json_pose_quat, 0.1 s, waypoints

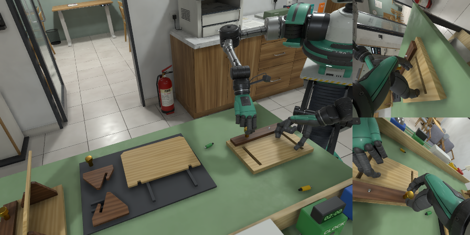R 569 -243 73, 0 0 -100, 82 57 0, 19, tips 15 30 124, 24 64 125, 7 64 125, -10 40 59, -21 40 54. L 528 -94 34, 50 -30 -81, 44 90 -6, 68, tips 13 -7 124, 22 -90 125, 7 -89 125, -10 -40 65, -21 -39 59. Base. Camera 1355 -27 665, -68 -48 -55, -53 84 -8
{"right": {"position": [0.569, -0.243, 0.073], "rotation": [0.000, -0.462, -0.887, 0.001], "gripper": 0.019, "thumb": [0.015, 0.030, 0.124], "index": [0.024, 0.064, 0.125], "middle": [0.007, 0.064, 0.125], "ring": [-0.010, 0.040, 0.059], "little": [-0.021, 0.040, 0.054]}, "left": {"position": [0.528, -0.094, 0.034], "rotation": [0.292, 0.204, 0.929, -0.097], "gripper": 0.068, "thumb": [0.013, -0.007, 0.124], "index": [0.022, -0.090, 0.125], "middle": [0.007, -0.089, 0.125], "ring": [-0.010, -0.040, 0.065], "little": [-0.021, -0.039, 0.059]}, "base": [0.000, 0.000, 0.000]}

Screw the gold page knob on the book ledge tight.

{"right": {"position": [0.570, -0.242, 0.072], "rotation": [0.002, -0.682, -0.731, 0.000], "gripper": 0.005, "thumb": [0.017, 0.044, 0.120], "index": [0.023, 0.058, 0.123], "middle": [0.006, 0.058, 0.123], "ring": [-0.010, 0.041, 0.058], "little": [-0.021, 0.041, 0.052]}, "left": {"position": [0.528, -0.093, 0.029], "rotation": [0.289, 0.206, 0.931, -0.090], "gripper": 0.067, "thumb": [0.015, -0.006, 0.125], "index": [0.023, -0.088, 0.126], "ring": [-0.010, -0.040, 0.064], "little": [-0.021, -0.040, 0.058]}, "base": [0.001, 0.000, 0.000]}
